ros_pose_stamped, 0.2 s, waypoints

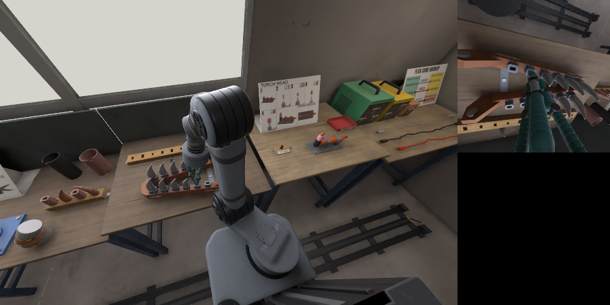R 405 196 122, -2 17 -98, -81 58 12, 17. Base. Camera 15 148 729, 62 -17 -76, -27 -96 0
pose: {position: {x: 0.4045, y: 0.1962, z: 0.1220}, orientation: {x: -0.452, y: 0.888, z: 0.081, w: 0.032}}
gripper: {position: 0.0168}
base: {forward: 0.0000, left: 0.0000, turn_left: 0.000}

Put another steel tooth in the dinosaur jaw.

pose: {position: {x: 0.4043, y: 0.1952, z: 0.1170}, orientation: {x: -0.452, y: 0.888, z: 0.081, w: 0.033}}
gripper: {position: 0.0000}
base: {forward: 0.0000, left: 0.0001, turn_left: 0.000}
